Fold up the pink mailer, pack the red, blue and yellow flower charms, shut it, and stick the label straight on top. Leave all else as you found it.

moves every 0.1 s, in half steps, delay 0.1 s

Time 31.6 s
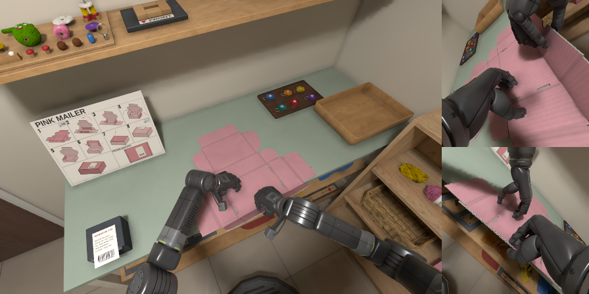C554 R530696317495600507439491579011t515525624i521550625m504550625r488551622l472586609e618675269 L500704334497600499418497443060t515491624i521416626m504416625r488415622l473417611e453657252

Rt501516495i499491496m500497498r500496500l500490500
Rt503530488i498483492m500493496l500487500 Li501501500
Rt505537482i498478488m501490494l500485500
R500500497t504532485i497477488l500484500
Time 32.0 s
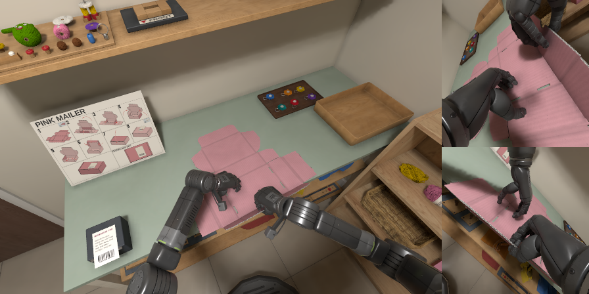C554 R530696317495600507439491579000t516534622i521549625m504547623r488548622l472572609e618675269 L500704334497600499418497443060t515491624i522415626m504416625r488415622l473417611e453657252

Rt503532485i496476487m500491496l500483500
Rl501485500
Rm498489495 Li500500499
Rt503532484
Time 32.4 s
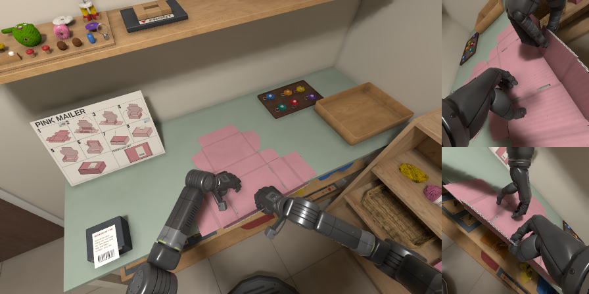C554 R530696317494600508439490579000t516534623i521548625m508548624r488547622l472553610e618675269 L500704334497600499418497443060t515491624i522416626m504416625r488415622l473417611e453657252

Lm499497501
Li500501500
hold
Ri496475486m502492495 Li500501501m499496501
hold
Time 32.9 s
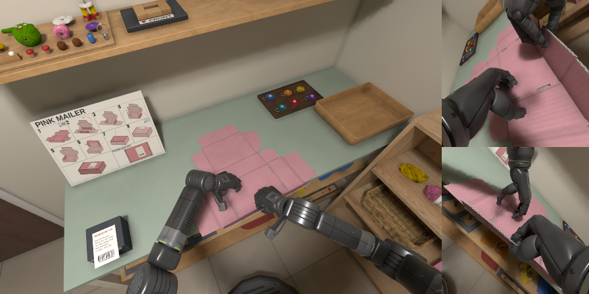C554 R530696317494600508439490579000t516535623i521549625m503546624r488547622l473549609e618675269 L500704334497600499417497444060t515491624i521416625m504416625r488415622l473416611e453657252

hold
Rt502531485m498489493 Lm500496501
hold
L497510494i499501500
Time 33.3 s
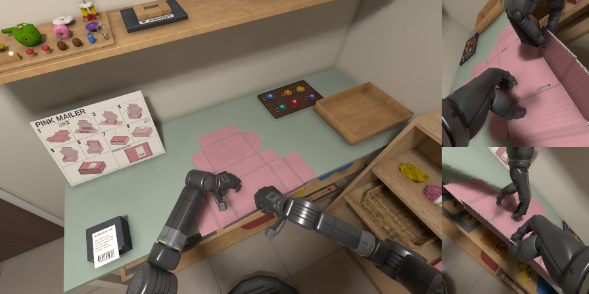C554 R530696317494599508439490579000t516535623i521549625m506547624r488547622l473549609e618675269 L500704334497600499417497444060t515491624i521416625m504416625r488415622l473416611e453657252

L498494493496502504500
R503502491497504497500 L500480492496504504500
R505502477499508499500 L507478487499508501500
R505504466499510499500 L512486481500510500500i501499500m500502500
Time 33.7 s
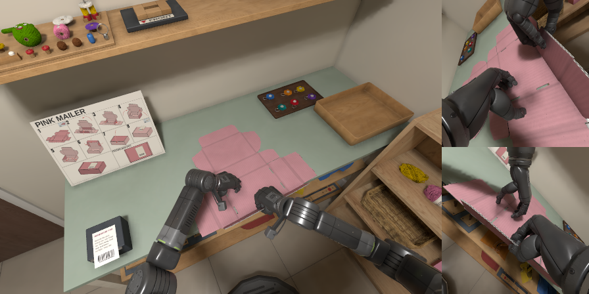C554 R530696317494600508440490579000t516535623i521548625m505547623r488547622l473549609e618676269 L500703333496600497417495445061t515491624i520416625m504412626r488415622l473416611e452657252

R503504470499508499500 L509494484m500503499
hold
hold
hold
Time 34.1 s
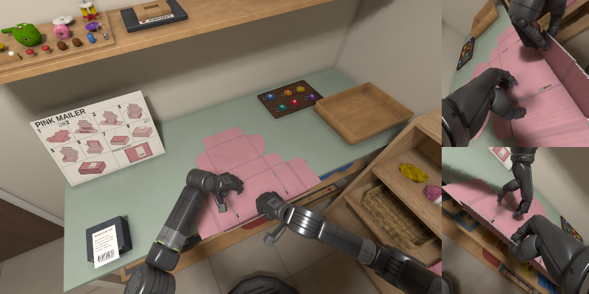C554 R530696312494600508444490582000t516535623i521548625m505546623r488547622l473549609e617677265 L502701331496600498414495449061t515491624i521416625m504415625r488415622l473416611e452657251

L501498499
hold
L491480495t500494500i500506500m500505500r500506500l500499499
L476450488t500488500i500511500m500511500r500511500l500504499
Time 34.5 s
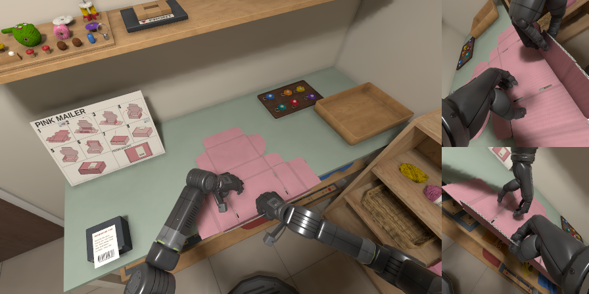C554 R530696313494600508444490583000t516535623i521548625m505546623r488547622l473549609e617677265 L501700331496600497414495449058t515490624i521417625m504416625r488416622l473417611e451656251

L461434483496496496500t500493500i500507500m500508500r500508500
R501502496503500500500 L457438481487488488500t501490499i499505500m500502500r500505500l499505498
R501504496504500501500t503530486m501489493 L454452484481480482500t501500500i500502500m500501500l499495499
R503504494506498503500 L456460486478476479500t500499500r500503500l500499499
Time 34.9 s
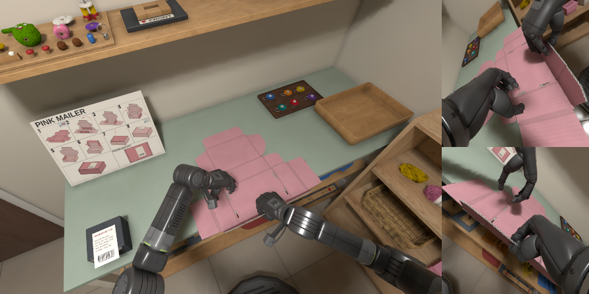C554 R530696312494599509445489582000t516535623i521548625m505546623r488547622l473549609e617677265 L494689328501600492417497444040t515479624i521425625m504423625r488425622l473422610e446654250

R503506494506498503500 L456466486477476478500t501485497i500509498m501506499l500504500
R503506494507500501500 L454470484475476477500t500499500i500502500m500501500l500501500
R503508494507500501500 L456472486477476478500t500495499i500503500m500502500l500504500
R503508494507500501500 L457474487477476478500t499507502i500497501m500500501
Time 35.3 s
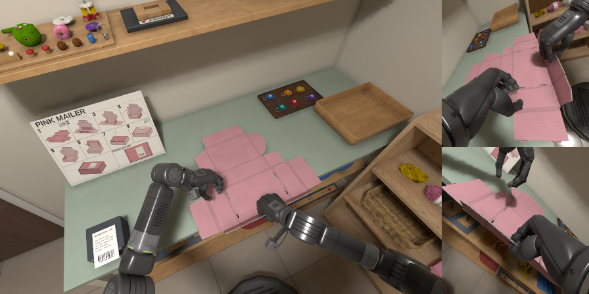C554 R531696312492599514444484582000t516534623i521548625m504546623r488547622l473549609e619678263 L486683324519596478427499431030t516474623i521430625m504427625r488427622l472421609e441652247

R503508494506500503500 L459478488477476478500
R503508494506500503500 L463480490477476481500
R503508494507500504500 L466482492477476481500i500499500
R503510494506500503500 L470484494477476478500
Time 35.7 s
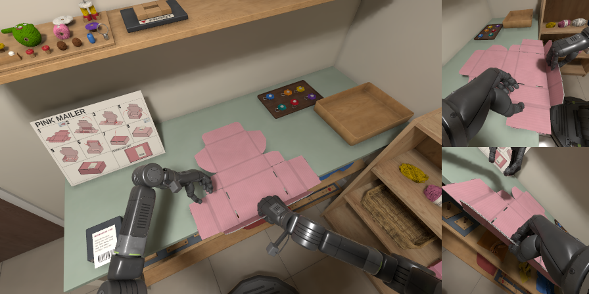C554 R531697311489597520445478581000t516534623i521548625m504546623r488547622l473549609e622679259 L477677322540586467441496419036t515479625i521428625m504427625r488427622l473425609e438651244

R503510494507500501500 L473486494477476478500
R503510494509500503500 L480486495478476479500
R504512493511500505500 L486486498478476479500
R504512493516500507500 L487488499477476478500
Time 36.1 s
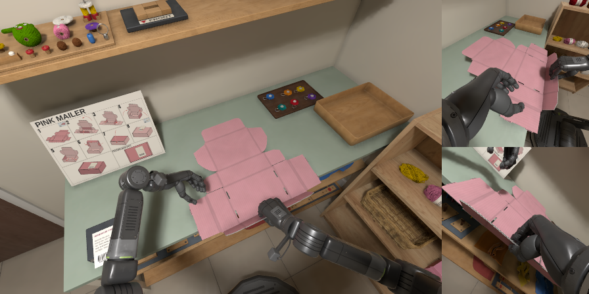C554 R531699311487596525446472579000t516534623i521548625m504546623r488547622l473549609e623679257 L474675321556574463453491412036t515479625i521428625m504427625r488427622l473425609e437651242

R504514493517500508500 L490488499477476478500
R505516494520500508500 L490488499478476479500e493502487
R505518494520500508500 L490488499478476479500e493502485
R505518494520500508500 L490490499477476478500e494506483
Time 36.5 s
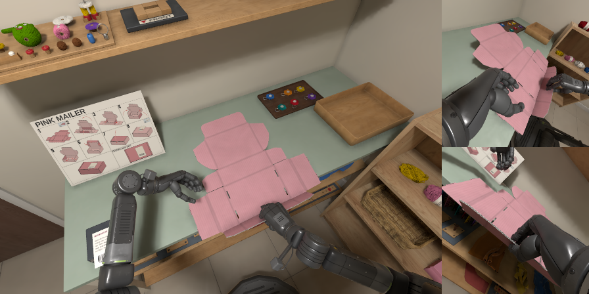C554 R532701309481590538448458574000t516534623i521548625m504546623r488547622l473549609e628680248 L472672320574557464468482407036t515479625i521428625m504427625r488427622l473425609e435652240

R504518496519500509500 L493492499477476478500
R504520496520500508500t502530486m501489492 L494492500477476478500
R506520497520500508500e504502455 L494492500478476479500
R506522497520500508500e500502453 L494496500478476479500
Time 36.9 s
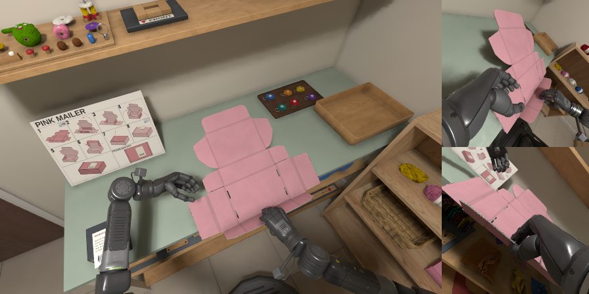C554 R532703309476584549450446568000t516534623i521548625m505546623r488547622l473549609e629680241 L471670320586541469479472406036t515479625i521428625m504427625r488427622l473425609e435653237

R504522498521502509500e493504449 L496498502478476479500
R504522498521502509500e484508441 L499502501477476478500
R504524501523502511500e481508444 L500502503478476477500
R504526501526500511500e486504468 L504506504478476479500
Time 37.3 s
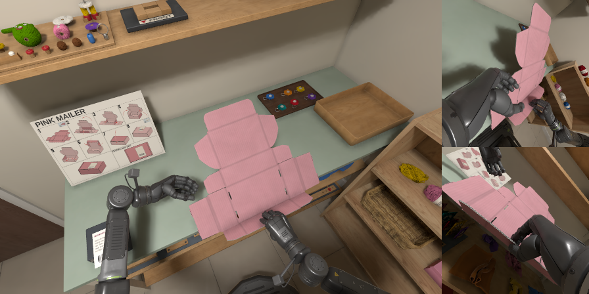C554 R532706308471574561455433559000t516534623i521548625m505546623r488547622l473549609e628681230 L470669321595523479490459409036t515479625i521428625m504427625r488427622l473425609e434656233

R503530503530500512500e497500500 L509508505478476479500
R502530504531500513500 L513510507478476479500
R499524504526498513500 L514510508481480482500
R499512504514498508500 L509506505
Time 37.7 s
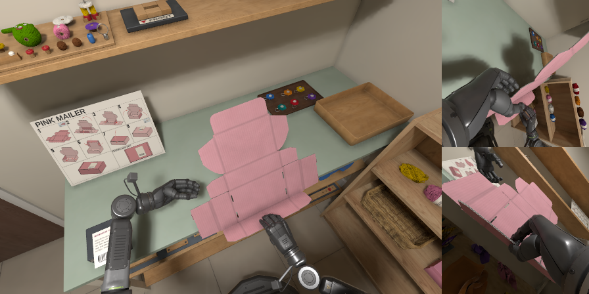C554 R532711309465557574462419544000t516534623i521548625m505546623r488547622l473549609e627682229 L472670322600506493498447415036t515479625i521428625m504427625r488427622l473425609e435660227

hold
L501500501
R500500503 L501500501500500500500
hold
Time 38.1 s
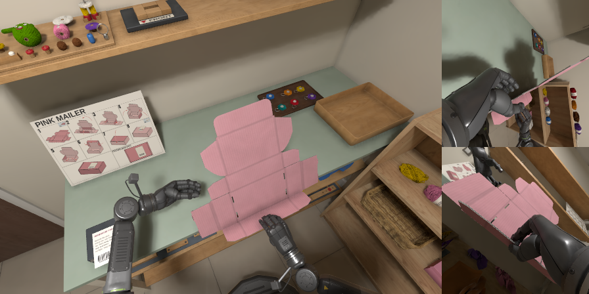C554 R532712309463553576463416541000t516534623i521547625m505546623r488547622l473549609e627682232 L473670323600504496499445417036t515479625i521428625m504427625r488427622l473425609e436661226

hold
hold
Rt501529487i496476486 L503500503
hold
hold
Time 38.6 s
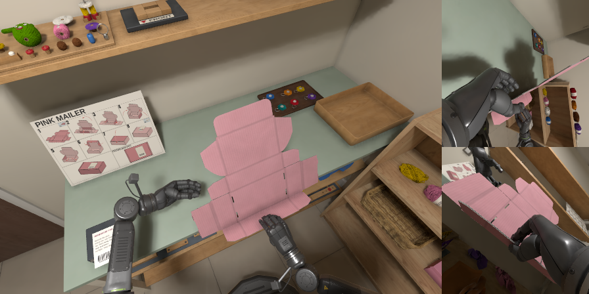C554 R532712309463553576463416541000t516534623i521547625m505546623r488547622l473549609e627681232 L473670323600504496499445417036t515479625i521428625m504427625r488427622l473425609e436661226

hold
L533498515500502497500
L563498527501506496500
L582498536503510494500
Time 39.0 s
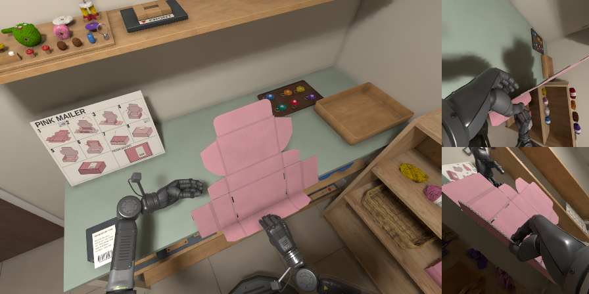C554 R532712309463553576463416541000t515534623i521547625m505546623r488547622l473549609e627682232 L479670325600502494496445416036t515479625i521428625m504427625r488427622l473425609e439662229

L579498536503510494500
L576498533501510493500
L569498526501510493500
L554494515500510494500
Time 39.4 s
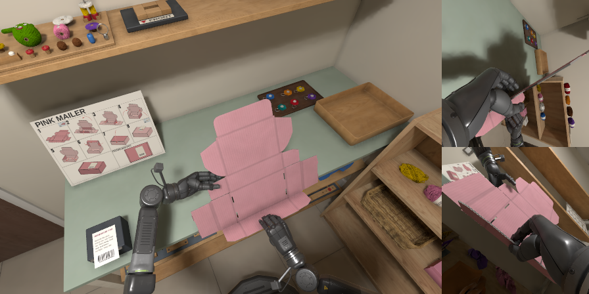C554 R532712309463553576463416541000t515534623i521547625m505546623r488547622l473549609e627682232 L492670331599498488488447416036t515479625i521428625m504427625r488427622l473425609e445663236

L540490505498508496500
L523490499
hold
hold
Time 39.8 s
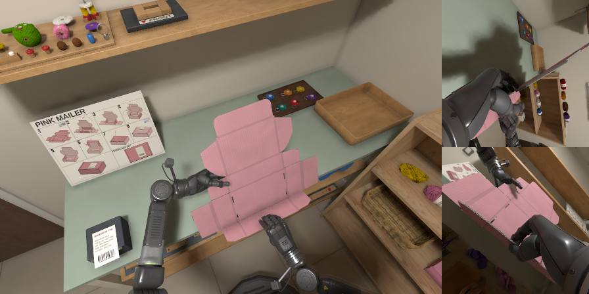C554 R532712309463553576463416541000t515534623i521547625m505546623r488547622l473549609e627682232 L499668331598495483483447417036t515479625i521428625m504427625r488427622l473425609e449664240

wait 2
Rt502530487m500488492
Rt501516495i498487494m500494496
Rt500500499i500499500m501500500
Rt500499500i500501500m500501500r500501500l500501500
Rt500499500i500502500m500502500r500502500l500502500
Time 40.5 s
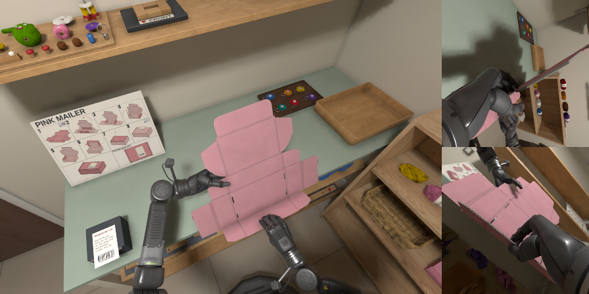C554 R532712309463553576463416541000t516532623i521548625m506546623r488547622l473549609e627682232 L499668331598495483483447417036t515479625i521428625m504427625r488427622l473425609e449664240

Rt500500499i500502500m500503500r500503500l500503500
Rt500499499i500503500m500504500r500504500l500504500
Rt500493500i501513500m500514501r500511500l499511500
Rt499486501i500520501m499520502r500520500l500520500
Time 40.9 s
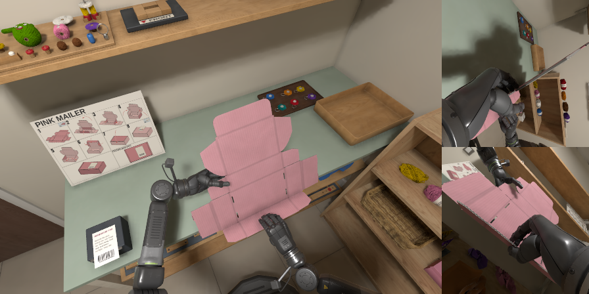C554 R532712309463554576463417541007t516529623i521550625m506550623r488551622l473553609e627682232 L499669332598495483483447417036t515479625i521428625m504427625r488427622l473425609e449664240

Rt499480501i500523501m499523502r500523500l500518500
Rt499476500i499521501m499521502r500521500l500518501
Rt500474498i500519500m499518501r500514500l499520500
Rt500474496i500518499m500518500r500518500l500520497
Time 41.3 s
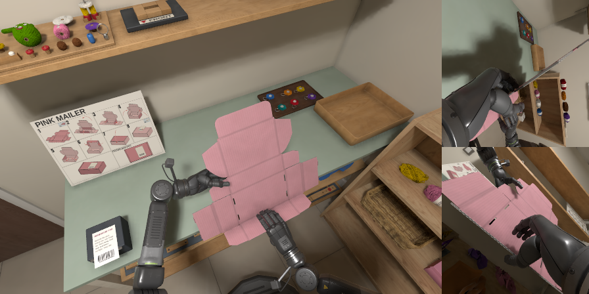C554 R532712309463553576463417541059t515504624i521578626m504578625r488578622l472577610e627682232 L499669332598495483483447417036t515479625i521427625m504427625r488427622l473425609e449664240

Rt502478495i500517500m500518500r500518500l501517495
Rt502488497r500515499
Rt503496499i500505500l500507497
Rt500502501
